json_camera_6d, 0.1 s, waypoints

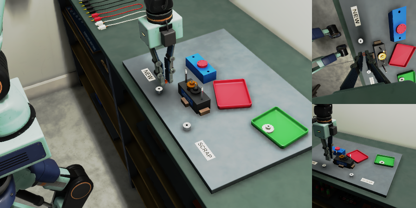R 24 -76 1066, 8 74 67, 89 -35 28, 11. Base. Camera 761, -7 -74 -67
{"arm": {"position": [0.024, -0.076, 1.066], "rotation": [-0.443, -0.573, 0.690, 0.893, -0.354, 0.279], "gripper": 0.011}, "base": [0.000, 0.000, 0.000]}

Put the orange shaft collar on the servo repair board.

{"arm": {"position": [0.023, -0.035, 1.102], "rotation": [-0.440, -0.580, 0.686, 0.895, -0.350, 0.277], "gripper": 0.009}, "base": [0.000, 0.000, 0.000]}
